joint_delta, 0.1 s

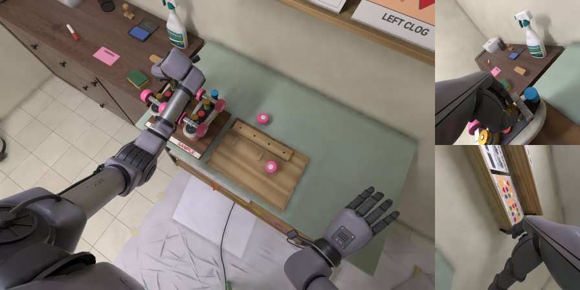R joints -26 0 136 123 21 -151, 444 -255 299, 75 -49 -44, 58 16 80, 96, tips 15 -12 123, 26 105 124, 5 106 125, -16 106 122, -40 102 103. L joints 27 13 70 -24 -84 70, 562 477 172, 1 1 -100, -26 -97 -1, 18, tips 17 -27 124, 22 -61 126, 5 -57 125, -12 -43 56, -28 -40 51. Torso joints 602. Base. Head 33 69. Camera 207 31 869, 30 20 -93, 54 -84 0

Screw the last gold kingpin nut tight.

R500502500500501501500t500500500i500500500m500500500r500500500 L500499499500502500502t501501500i500498500m500498500r500501500l500500500 B500500500 E499500
